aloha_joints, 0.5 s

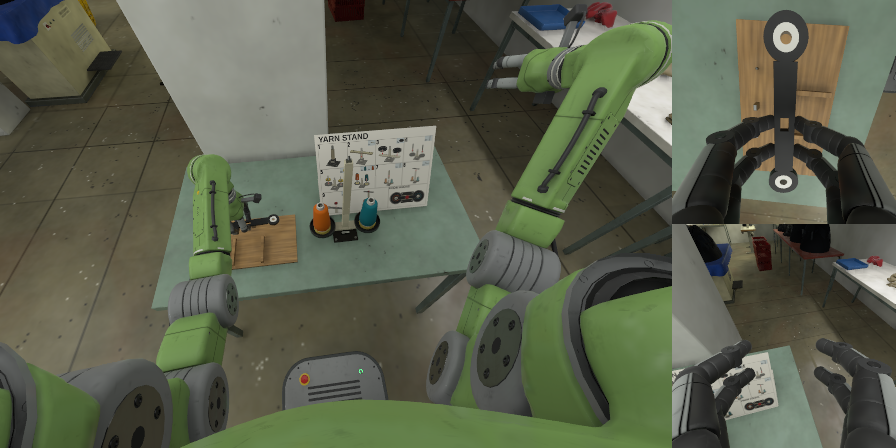R joints 34 1 91 46 49 -98 105, 622 -469 530, 83 -18 -53, -21 -98 1, 71, tips 19 -43 146, 18 44 146, -18 44 147, -18 -44 147. L joints 4 5 51 46 43 -123 41, 576 235 134, 5 0 -100, -100 -5 -5, 16, tips 18 16 146, 18 -16 146, -18 -16 146, -18 16 146. Torso joints 762. Base. Camera 103 -9 835, 53 -7 -85, -12 -99 0
[0.077, 0.093, 0.890, 0.799, 0.743, -2.140, 0.712, 0.13, 0.018, 0.016, 0.146, 0.018, -0.016, 0.146, -0.018, -0.016, 0.146, -0.018, 0.016, 0.146, 0.599, 0.012, 1.589, 0.808, 0.853, -1.719, 1.835, 0.56, 0.019, -0.043, 0.146, 0.018, 0.044, 0.146, -0.018, 0.044, 0.147, -0.018, -0.044, 0.147, 0.762, 0.000, 0.000, 0.000]

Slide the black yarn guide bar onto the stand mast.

[-0.030, -0.066, 1.186, 0.977, 0.899, -2.380, 0.965, 0.01, 0.018, -0.002, 0.138, 0.018, 0.011, 0.133, -0.018, 0.010, 0.134, -0.018, -0.009, 0.134, 0.599, 0.005, 1.585, 0.813, 0.851, -1.713, 1.831, 0.56, 0.019, -0.043, 0.146, 0.018, 0.044, 0.146, -0.018, 0.044, 0.147, -0.018, -0.044, 0.147, 0.765, 0.000, 0.000, 0.000]
